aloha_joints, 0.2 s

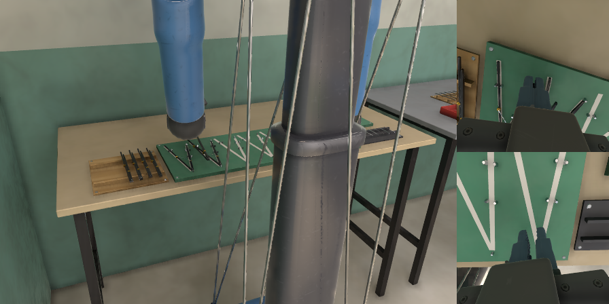R joints 34 -6 118 0 -112 -43, 335 -387 44, 0 1 -100, 16 -99 -1, 13. L joints -18 12 96 -8 -110 21, 487 112 44, 1 14 -99, 10 -99 -14, 3. Torso joints 697. Base. Camera -700 419 547, 84 -33 -43, -37 -93 0
[-0.322, 0.211, 1.675, -0.145, -1.914, 0.371, 0.03, 0.599, -0.105, 2.055, 0.009, -1.952, -0.757, 0.14, 0.697, 0.000, 0.000, 0.000]

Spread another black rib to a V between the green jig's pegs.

[-0.436, 0.269, 1.593, -0.150, -1.905, 0.459, 0.00, 0.732, -0.016, 1.961, -0.005, -1.949, -0.833, 0.14, 0.697, 0.000, 0.000, 0.000]
